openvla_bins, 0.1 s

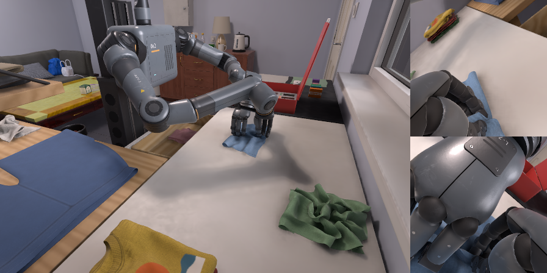R 223 -7 916, 2 88 48, 40 -45 80, 0, tips 18 48 119, 25 60 124, 6 59 124, -13 55 121. L 136 -20 941, -2 90 44, 39 -40 83, 0, tips 18 -47 119, 25 -62 124, 6 -62 123, -14 -58 121. Base. Camera 1199, 0 -88 -47

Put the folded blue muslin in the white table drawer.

128 128 128 128 128 128 0 128 128 128 128 128 128 128 128 128 128 128 128 128 128 128 128 128 128 0 128 128 128 128 128 128 128 128 128 128 128 128 128 128 128
